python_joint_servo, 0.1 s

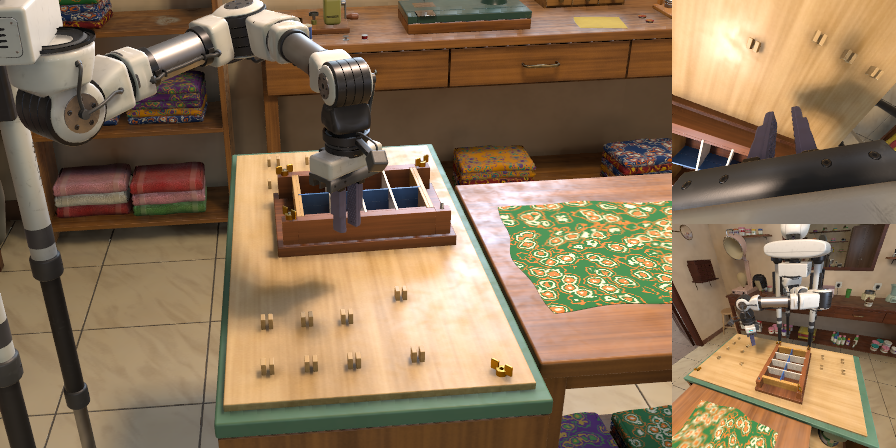R joints -45 97 87 115 82 90 -21, 667 -103 129, -1 0 -100, -77 -64 1, 20. Torso joints 602. Base. Camera 572 -1279 743, 6 88 -46, 100 -8 -2
arm.servo_j([-0.778, 1.699, 1.520, 2.014, 1.425, 1.568, -0.359])
arm.gripper.move(0.020)
torso.move(0.602)
base.move(0.000, 0.000, 0.000)

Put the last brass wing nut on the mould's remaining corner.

arm.servo_j([-0.581, 1.702, 1.550, 1.814, 1.441, 1.563, -0.364])
